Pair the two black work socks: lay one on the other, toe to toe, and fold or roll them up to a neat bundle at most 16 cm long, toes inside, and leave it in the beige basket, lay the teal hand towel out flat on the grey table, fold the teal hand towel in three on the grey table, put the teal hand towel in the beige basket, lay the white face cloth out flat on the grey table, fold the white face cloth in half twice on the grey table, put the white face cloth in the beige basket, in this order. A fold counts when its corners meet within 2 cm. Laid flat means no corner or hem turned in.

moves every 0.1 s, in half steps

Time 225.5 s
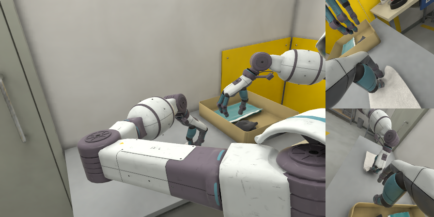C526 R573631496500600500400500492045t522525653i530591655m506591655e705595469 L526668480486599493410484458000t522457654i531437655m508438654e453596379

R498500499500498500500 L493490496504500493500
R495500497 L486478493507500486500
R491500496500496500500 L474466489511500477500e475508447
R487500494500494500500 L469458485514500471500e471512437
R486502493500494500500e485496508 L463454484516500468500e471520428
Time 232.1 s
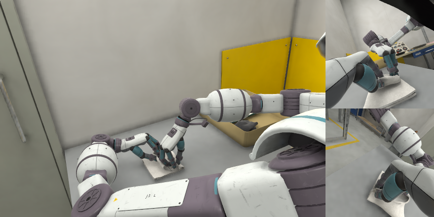C526 R499667455502600501416502446008t521538654i530564655m506569655e631616475 L482665464568573498430564468000t522456653i531436655m508438655e452625356

Rm500494500e499494502
R498500499i499498499m500493499
R500484500497500505500t500508498i499497499m500497498
R498474499496500509500t502521494i499488495m501494496
R499476502496500509500t503533488i499480491m501491494
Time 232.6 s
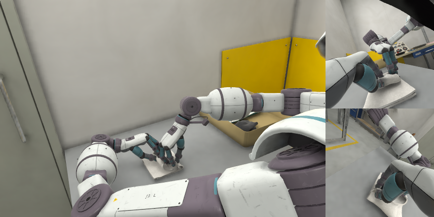C526 R499664455498600499416498446005t521539654i530563655m506565654e632615475 L482665464568573498430564468000t522456653i531436655m508438655e451625356

Rt504538485i498476489m501488494
hold
hold
Rt504537485i499476489
Rm501489495
Rt504538485
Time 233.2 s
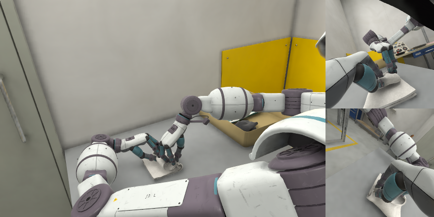C526 R498663455497600498416496446001t521540654i530562655m505563654e632616475 L482665464568573498430564468000t522456653i531436655m508438655e452625356

Rt505538485i499476489
Rt505539485m502489495
hold
R501510498502500496500
R501524498503500495500
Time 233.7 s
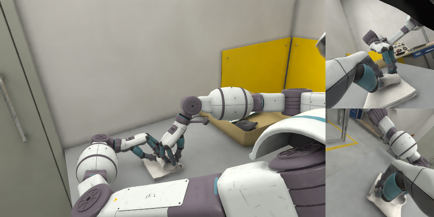C526 R499664455498600499416498446001t521540654i530561654m506563654e632616475 L482665464568573498430564468000t522456653i531436655m508438655e452625356

R502526501503500495500t504534487i499482492m501492495
Rt502520494i500499499m500501498
R504502502t501505498i500510500m500510500
R504502502t501501499i501513501m500511500
R504502502i501514500m501510500
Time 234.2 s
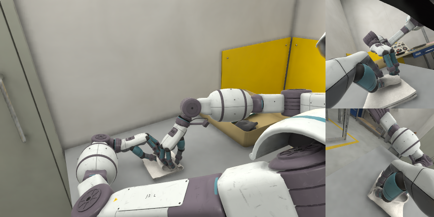C526 R499667456500600500416500446009t521542653i530572655m506572654e632616475 L482665464568573498430564468000t522456653i531436655m508438655e452625356

R504500502i500509499m501507501
R504500502
Rt501500500
R500498500t501502500
R498492499t501508498i500496499m499498499
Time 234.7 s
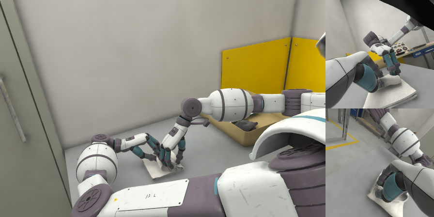C526 R500666456500600500416500446014t522543653i530579654m506577655e632616475 L482665464568573498430564468000t522456653i531436655m508438655e452625356

R498492499t502518494i500489497m500494497
R496496498t503527489i500482494m500491496
R495500497t503527488i500481493m500491496
R495500497m500492497
Ri499483494
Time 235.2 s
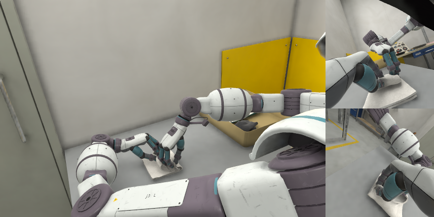C526 R499665455500600500416500446003t523550651i531574653m506573653e631616475 L482665464568573498430564468000t522456653i531436655m508438655e452625356

hold
Rt503526489m501492497
Ri499482493
hold
Rt503527488m500491497
R500494500499500502500
R500486500498500504500i500481493
R500480500497500505500
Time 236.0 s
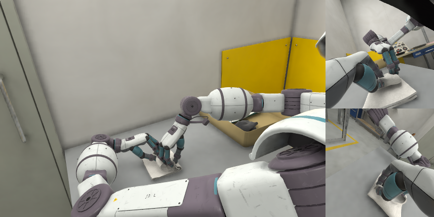C526 R499664455499600499416498446003t522550651i530574653m506572653e632616475 L482665464568573498430564468000t522456653i531436655m508438655e452625356

R500478500495500506500e510494503
R500484500m500491496e508494502
hold
R501500498500500500500
Rt503528488i499481493
R500500500m501491496
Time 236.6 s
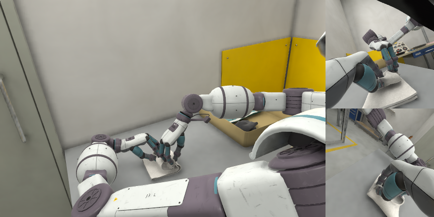C526 R499661455496600497416495446002t522550651i531574654m505572653e633615476 L482665464568573498430564468000t522456653i531436655m508438655e452624356

R500504500
R498512499502500496500i499480492m501490496
R498520499503500495500t503528487
R498524499505500494500
R500522500504500495500t502527488i498481492m501491496
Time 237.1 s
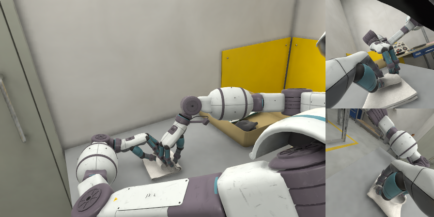C526 R499664455498600498416497446002t523550652i531573654m506572654e632615475 L482665464568573498430564468000t522456653i531436655m508438655e452624356

R502512501t501513494i498491496m500498498
R504504502501500498500t499491500i499506499m500510500
R503500504t499479502i500514501m500516501
R503500504t499476502i501515501m500516501
R504500502m500509501
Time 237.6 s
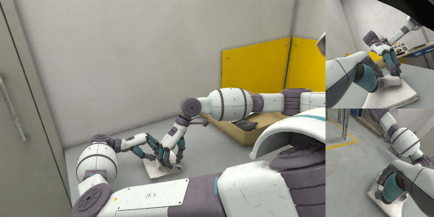C526 R499666456500600500416500446031t521533653i530585654m506586654e632615475 L482665464568573498430564468000t522456653i531436655m508438655e452624356

R505500503t500493500i500504500
Rt500499500
R503500504t500502500i500499500
R505500503i500499500
R506494505
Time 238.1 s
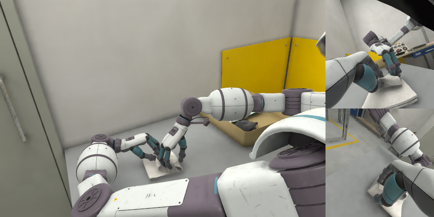C526 R500666456500600500416500446041t521527653i530589654m506589654e633615475 L482665464568573498430564468000t522456653i531436655m508438655e452624356

R508480506m500499500
R508464506
R509454504e508474511
R516456508500502500500e516474512 L501500498501496503500
R532466520500506500500e537480511 L504500493509490509500
